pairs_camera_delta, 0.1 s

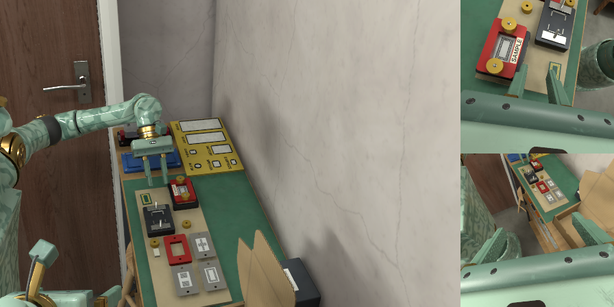R -226 208 774, 12 3 99, 99 -5 -11, 110. L -202 77 1469, 17 98 -9, -95 14 -29, 32. Base. Camera 970, 6 -82 -58

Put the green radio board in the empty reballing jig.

R: position x=+0 y=+0 z=+0 | L: position x=-3 y=+2 z=-3 | base forward=+0 left=+0 turn_left=+0.0
